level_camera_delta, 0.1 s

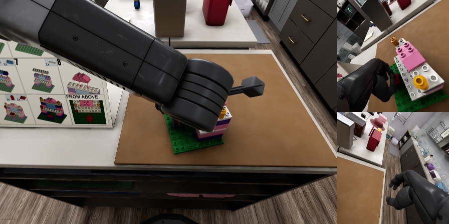R 298 73 301, 0 100 0, 38 0 93, 27, tips 15 25 125, 24 67 125, 6 68 126, -10 40 66, -22 39 59. L 23 343 242, 0 100 0, 24 0 -97, 0, tips 17 -40 105, 20 -50 106, 6 -44 72, -10 -40 63, -21 -39 57. Base. Head 2 42. Camera 387, -1 80 60, 100 1 0

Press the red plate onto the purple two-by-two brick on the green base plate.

R500500500500500500501t500499500i500500500m500500500r500500500l500500499 L499502499500495500501t502492496i501508495m500500498r500500498l501499498 B500500500 E500500
